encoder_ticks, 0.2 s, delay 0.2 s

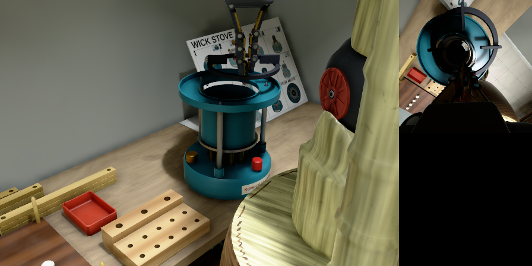R joints 36 -9 30 110 -1 48 15, 376 -255 296, 0 -2 -100, -77 -64 1, 5. Torso joints 273. Camera -80 435 564, 57 -68 -46, -77 -64 -1
2457,1951,2393,3296,2036,2594,2217,5,273

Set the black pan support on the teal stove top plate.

2404,1934,2409,3328,2044,2565,2264,0,273
